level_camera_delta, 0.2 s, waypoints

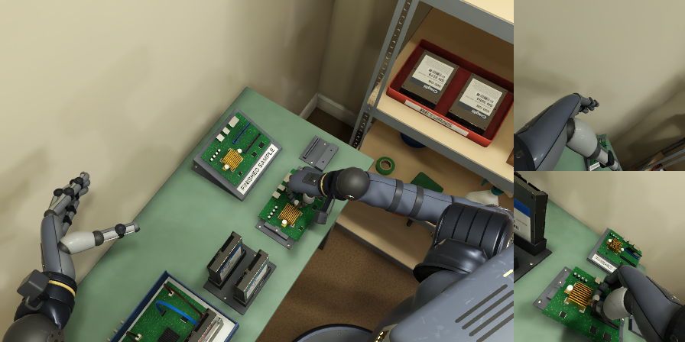R 104 1184 484, -7 100 -6, -82 -2 57, 0, tips 16 36 125, 17 57 125, 6 45 63, -11 43 56, -22 41 51. L -232 710 286, 64 31 70, 74 0 -68, 96, tips 15 12 123, 21 -106 124, 4 -106 125, -13 -107 122, -28 -104 102. Camera 1251, 0 90 43, 100 0 0

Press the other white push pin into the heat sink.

R500500500500500500500t503516495i502486494m500500500r500500500l500500500 L500500500
